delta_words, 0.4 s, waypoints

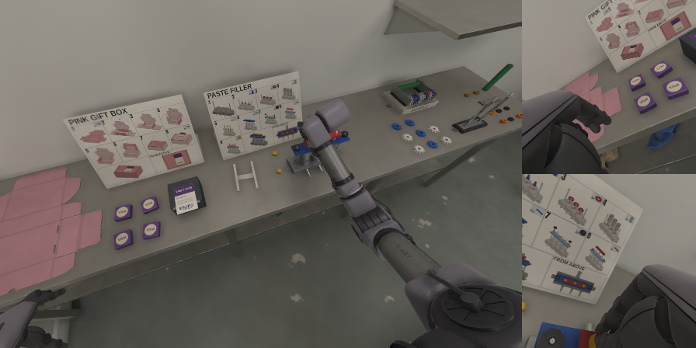R 188 583 539, 0 100 1, 5 -1 100, 0, tips 15 40 124, 21 51 126, 5 48 123, -11 40 65, -27 38 59. L -455 560 -34, 0 100 0, 56 0 -83, 96, tips 15 12 123, 26 -105 124, 5 -106 125, -16 -106 122, -40 -102 103. Base. Head -34 58. Camera 776, 0 85 53, 100 0 0

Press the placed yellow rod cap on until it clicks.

R down 16 near 6 tipright 1t502507498i499494498m500500500r500500499l500500498 L near 2 tipaway 0
